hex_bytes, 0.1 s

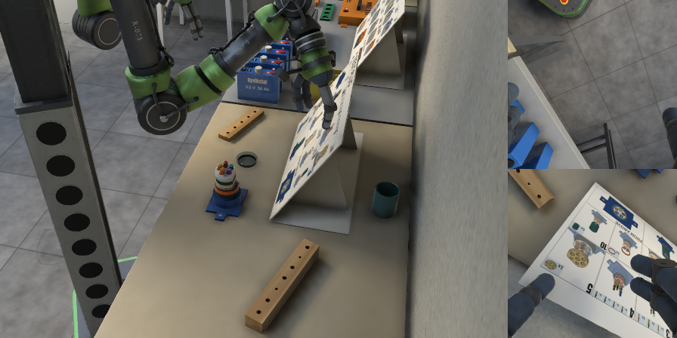R 129 659 991, 7 100 0, -45 3 89, 70, tips 0 -44 146, 12 43 147, -12 43 147. L -229 760 1628, 0 100 0, -73 0 69, 126, tips 0 75 145, 12 -74 147, -12 -74 147. Base. Camera 1802, 0 64 77, 100 0 0

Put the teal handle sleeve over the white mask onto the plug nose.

6F17588067EC7FF87071E800800800800800800800800800800800800800800800000800800800800800800800800800800800800
